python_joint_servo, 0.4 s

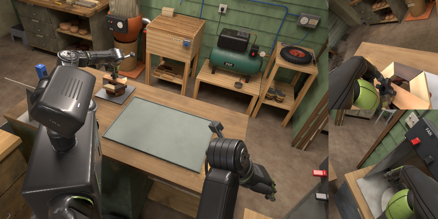R joints 114 46 -74 100 -98 98 -127, 490 -198 430, 0 0 -100, 100 0 0, 96, tips 15 -12 123, 21 106 124, 4 106 125, -13 107 122, -28 104 102. L joints 69 109 -88 77 61 -71 91, 162 802 143, -1 1 -100, 38 -93 -1, 9, tips 15 -30 124, 15 -63 125, 6 -45 63, -10 -42 56, -22 -41 51. Torso joints 472. Base. Camera 185 -458 991, 18 72 -67, 98 -19 7
right.servo_j([1.987, 0.799, -1.296, 1.746, -1.708, 1.706, -2.224])
right.gripper.move(0.096)
right.move_thumb(0.015, -0.012, 0.123)
right.move_index(0.021, 0.106, 0.124)
right.move_middle(0.004, 0.106, 0.125)
right.move_ring(-0.013, 0.107, 0.122)
right.move_little(-0.028, 0.104, 0.102)
left.servo_j([1.212, 1.904, -1.531, 1.346, 1.072, -1.246, 1.584])
left.gripper.move(0.009)
left.move_thumb(0.015, -0.030, 0.124)
left.move_index(0.015, -0.063, 0.125)
left.move_middle(0.006, -0.045, 0.063)
left.move_ring(-0.010, -0.042, 0.056)
left.move_little(-0.022, -0.041, 0.051)
torso.move(0.472)
base.move(0.000, 0.000, 0.000)

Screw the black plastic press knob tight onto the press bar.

right.servo_j([1.987, 0.798, -1.296, 1.745, -1.708, 1.706, -2.225])
left.servo_j([1.227, 2.030, -1.591, 1.419, 1.166, -0.904, 1.137])
left.gripper.move(0.000)
left.move_thumb(0.015, -0.042, 0.121)
left.move_index(0.017, -0.051, 0.122)
left.move_little(-0.021, -0.041, 0.051)
